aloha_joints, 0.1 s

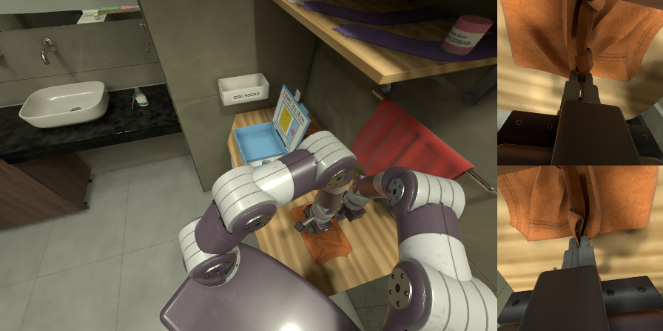R joints -16 46 28 76 0 30 -129, 487 -65 931, 0 0 -100, 57 82 0, 4. L joints -29 34 37 93 -1 16 -5, 377 12 930, 1 0 -100, -58 -82 0, 8. Torso joints 827. Base. Head 35 52. Camera 5 43 1696, 50 35 -79, 57 -82 0
[-0.514, 0.587, 0.637, 1.627, -0.019, 0.283, -0.083, 0.08, -0.283, 0.803, 0.488, 1.320, 0.006, 0.531, -2.252, 0.04, 0.827, 0.000, 0.000, 0.000, 0.610, 0.909]

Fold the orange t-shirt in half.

[-0.560, 0.616, 0.652, 1.613, -0.009, 0.252, -0.046, 0.08, -0.261, 0.797, 0.518, 1.351, 0.001, 0.486, -2.296, 0.02, 0.827, 0.000, 0.000, 0.000, 0.609, 0.909]
